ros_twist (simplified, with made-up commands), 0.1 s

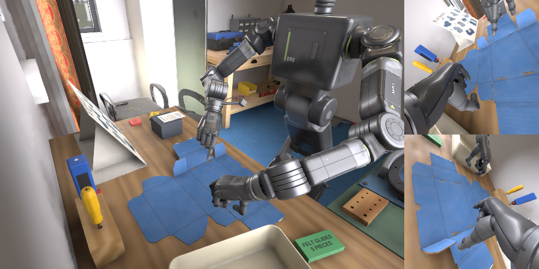R 472 -35 79, 12 -4 -99, 69 72 6, 71, tips 15 -12 123, 15 104 124, 6 44 74, -10 40 66, -21 39 60. L 590 195 67, 7 -17 -98, -38 91 -18, 22, tips 16 -22 107, 17 -73 108, 6 -43 73, -10 -40 66, -21 -39 59. Base. Camera 897 515 553, -50 -70 -51, -82 58 0

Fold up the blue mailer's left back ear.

right_twist: {linear: {x: 0.054, y: 0.077, z: 0.012}, angular: {x: -0.04, y: 0.26, z: 0.64}}
right_gripper: {position: 0.071}
right_thumb: {thumb_x: 0.000, thumb_y: 0.000, thumb_z: 0.000}
right_index: {index_x: 0.000, index_y: 0.000, index_z: 0.000}
right_middle: {middle_x: 0.000, middle_y: 0.000, middle_z: 0.000}
right_ring: {ring_x: 0.000, ring_y: 0.000, ring_z: 0.000}
right_little: {little_x: 0.000, little_y: 0.000, little_z: 0.000}
left_twist: {linear: {x: -0.004, y: 0.000, z: 0.002}, angular: {x: 0.00, y: 0.00, z: 0.00}}
left_gripper: {position: 0.030}
left_thumb: {thumb_x: 0.000, thumb_y: 0.000, thumb_z: 0.000}
left_index: {index_x: 0.000, index_y: 0.000, index_z: 0.000}
left_middle: {middle_x: 0.000, middle_y: 0.000, middle_z: 0.000}
left_ring: {ring_x: 0.000, ring_y: 0.000, ring_z: 0.000}
left_little: {little_x: 0.000, little_y: 0.000, little_z: 0.000}
cmd_vel: {linear: {x: 0.000, y: 0.000}, angular: {z: 0.00}}
